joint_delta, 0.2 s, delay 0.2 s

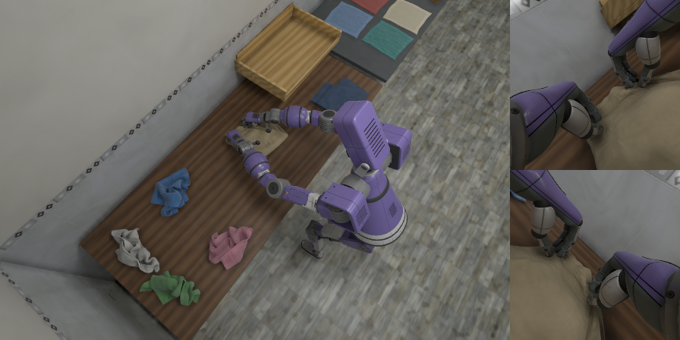R joints 93 9 -79 36 57 -22 15, 755 -40 28, 27 11 -96, 89 34 29, 7, tips 15 36 124, 21 57 125, 4 58 125, -12 58 121. L joints 84 11 -52 42 43 -30 5, 753 78 29, 28 -10 -96, -90 31 -30, 6, tips 15 -36 125, 21 -57 126, 4 -57 125, -13 -58 122. Torso joints 423. Base. Camera 126 714 1583, 24 -33 -91, -78 -63 2

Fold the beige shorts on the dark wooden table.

R501480505456542523448499t501500500i500500500m500499501 L512483501457524521468499t499500500i500500500m500500500r500500500 B500500500
